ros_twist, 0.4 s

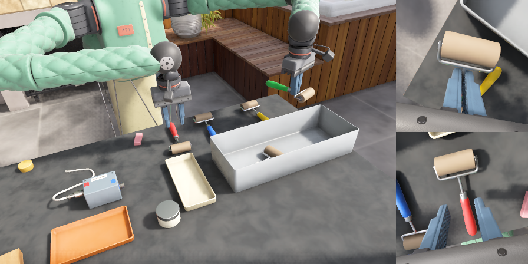R 727 -83 881, 0 0 -100, -20 -98 0, 35. L 829 309 914, 0 0 -100, 25 -97 0, 4. Camera 1481 -356 1390, -74 35 -57, 46 88 -7

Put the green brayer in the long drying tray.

right_twist: {linear: {x: 0.000, y: 0.000, z: 0.000}, angular: {x: 0.00, y: 0.00, z: 0.00}}
right_gripper: {position: 0.035}
left_twist: {linear: {x: 0.091, y: -0.030, z: 0.024}, angular: {x: 0.00, y: -0.01, z: 0.73}}
left_gripper: {position: 0.000}
